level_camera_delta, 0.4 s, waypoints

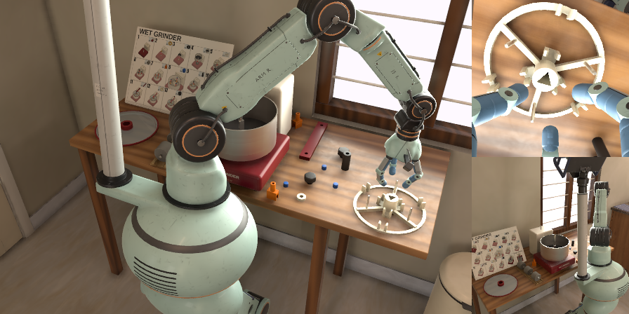R 427 862 1017, -3 100 1, -79 -3 62, 50, tips 0 -33 147, 29 16 147, -29 16 146. Base. Camera 979, -1 61 79, 100 2 0

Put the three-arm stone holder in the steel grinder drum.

R505504497500500499499t500500500i500500500m500500500 B500500500
